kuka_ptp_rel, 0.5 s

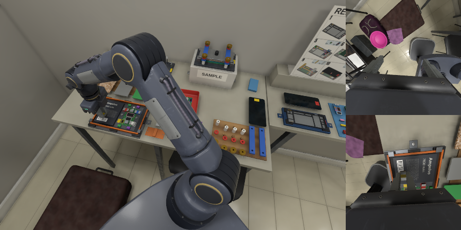R joints -24 55 -10 73 -13 59 -14, 561 -45 58, 1 1 -100, 64 -77 0, 15. L joints 24 -13 5 87 -18 98 -23, 276 406 365, 0 0 -100, 0 -100 0, 110. Torso joints 532. Base. Head -36 56. Camera 30 -41 675, 46 -33 -83, -59 -81 0

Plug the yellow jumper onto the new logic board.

R: PTP_REL {A1 2.10, A2 -6.17, A3 -1.41, A4 14.83, A5 -1.75, A6 -9.52, A7 -0.98}
R: GRIP(0.3)
L: PTP_REL {A1 -0.01, A2 0.06, A3 0.02, A4 -0.02, A5 -0.01, A6 -0.02, A7 0.04}
